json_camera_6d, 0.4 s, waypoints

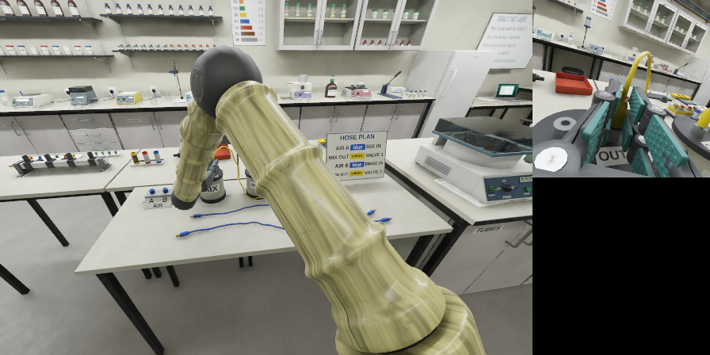R -234 -52 890, 22 -53 82, 98 11 -19, 14. Base. Head -20 32. Camera 599, 0 -85 -53
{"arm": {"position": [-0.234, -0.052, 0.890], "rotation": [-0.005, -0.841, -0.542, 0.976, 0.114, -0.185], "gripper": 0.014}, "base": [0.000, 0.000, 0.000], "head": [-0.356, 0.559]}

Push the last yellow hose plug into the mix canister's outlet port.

{"arm": {"position": [-0.234, -0.055, 0.887], "rotation": [-0.005, -0.843, -0.538, 0.976, 0.113, -0.187], "gripper": 0.000}, "base": [0.000, 0.000, 0.001], "head": [-0.355, 0.560]}
